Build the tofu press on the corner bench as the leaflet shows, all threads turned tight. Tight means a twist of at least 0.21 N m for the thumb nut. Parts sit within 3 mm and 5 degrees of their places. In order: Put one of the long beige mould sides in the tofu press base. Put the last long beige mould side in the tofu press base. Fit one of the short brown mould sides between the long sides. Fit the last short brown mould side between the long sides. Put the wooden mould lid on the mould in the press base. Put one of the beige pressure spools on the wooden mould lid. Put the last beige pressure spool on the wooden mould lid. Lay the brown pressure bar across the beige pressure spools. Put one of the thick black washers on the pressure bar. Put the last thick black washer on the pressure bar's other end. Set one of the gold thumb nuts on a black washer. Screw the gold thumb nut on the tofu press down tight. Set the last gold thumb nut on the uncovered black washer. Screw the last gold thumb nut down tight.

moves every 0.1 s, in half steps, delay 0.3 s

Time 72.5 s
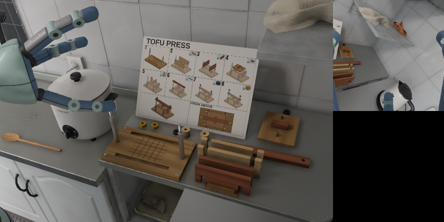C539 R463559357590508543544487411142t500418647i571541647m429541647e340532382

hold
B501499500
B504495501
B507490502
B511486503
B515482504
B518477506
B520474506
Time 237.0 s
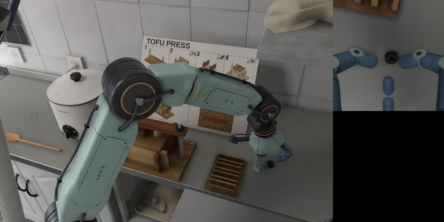C539 R560687410523597510566477572033t500474632i521512631m479512631e472588377

R502500500513534499500
R501498502512534501500
R501500502514534503500
R502500500513534505500
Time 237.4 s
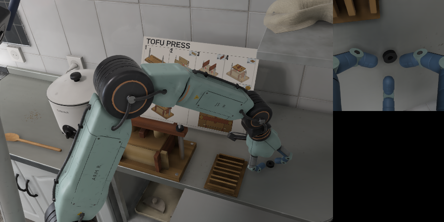C539 R560688410531594514580466550035t500475633i522513633m478513633e469586376

R502500500513534505500
R501500502513534505500
R501500502513534505500
R501500502511536505500
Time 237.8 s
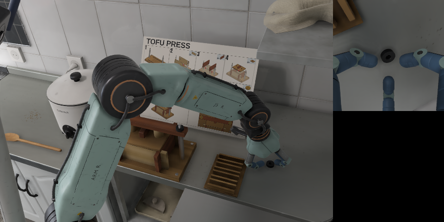C539 R561687410533593515590464524035t500474633i522513633m478513633e468586376

R501500502511536507500
R501500502513534507500
R501500502513534505500
R501500502514534503500
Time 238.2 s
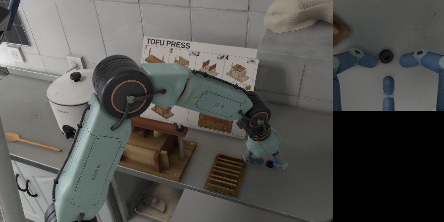C539 R561687411533593515594467496035t500474633i522513633m478513633e469586377

R499500504514534503500
R499502504513534505500
R499502504511532505500
R501502502510528502500
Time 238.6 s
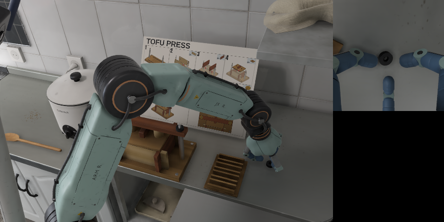C539 R561687411533593515591473469035t500474633i522513633m478513633e469586377

R500500502508520502500
R500500500506514501500
R500500500504508501500
hold
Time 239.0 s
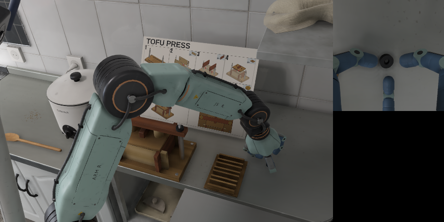C539 R561688412534593515581479446035t500474633i522513633m478513633e469586377

hold
R512512501
R524524504
R522528504
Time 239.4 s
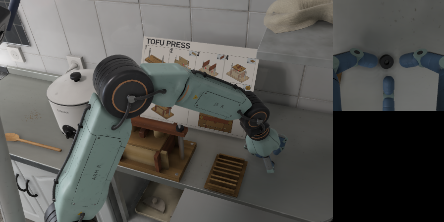C539 R561688412534593516578481440035t500474633i522513633m478513633e469586377

R510524501
R502514500
R500506500
Rm498500501
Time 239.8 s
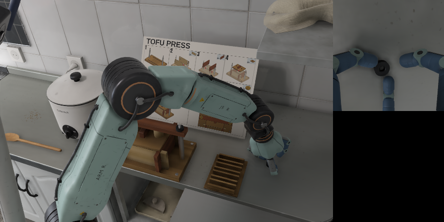C539 R565692413534593515578482440035t500474633i522513633m478513633e473589378

Rt500499501
Rt500506501i495497500m504497501
Rt500501500i498499499m500499500
Rt500502499i496498497m503497498
Rt500503498i493496496m505496497
Rt500505498m506496497
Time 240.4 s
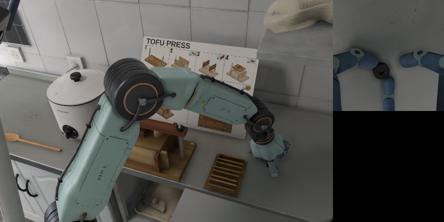C539 R565693413534593516578481440033t500476632i522513633m479513632e474589378

Rt500504499
Rt500504499i497498499m505496498
R500496500t500504499m505494498
R498488500t500505499i498499500
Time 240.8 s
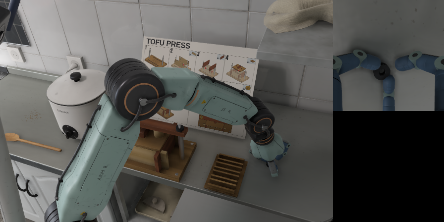C539 R565693413534593516578482440023t500479631i515509630m483511631e474590379

R493470504i499500500m503494498
R481454510500496500500t500503499i502501502m501495499
R458448520498492501500i503502502m500496499
R435448529498488501500
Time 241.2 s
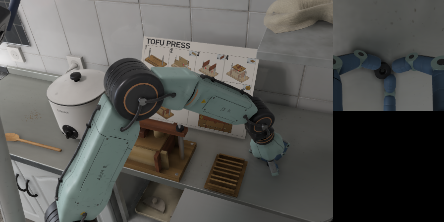C539 R565692413534593516578482440020t500480632i512507629m484512631e473589378

R421452535500486502500
R416456538499484504500m502496498
R416460538499484504500i499499499m503496497
R416462538499484504500t500504498i498499499m504495497
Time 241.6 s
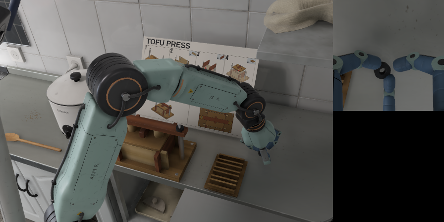C539 R556682417533593516581481445022t500480632i514508631m483511632e464584376

R412464539499482504500i498498499m505495497
R412464537500482502500t500505497i498498499
R412462537500484502500i498498499m506494496
R412462537499484504500i498499499
